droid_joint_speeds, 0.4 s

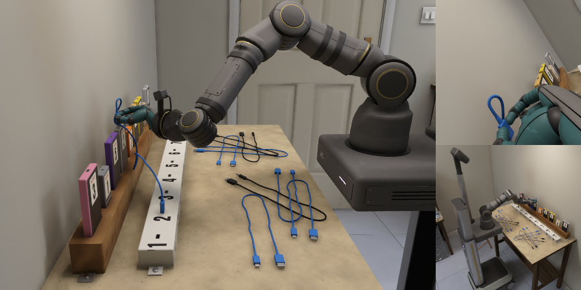R joints 12 58 37 90 43 -80 37, 676 10 999, 99 -2 -13, -1 -100 4, 1, tips 16 30 91, 16 50 92, 5 37 52. Torso joints 563. Base. Camera 484 907 1243, -4 -94 -33, -100 4 1

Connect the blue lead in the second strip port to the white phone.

[0.01, -0.03, -0.01, 0.06, -0.02, -0.04, 0.03, 1.00, 0.000, 0.000, 0.000, 0.000, 0.000, 0.000, 0.000, 0.000, 0.000, 0.000, 0.000, 0.000, 0.000]
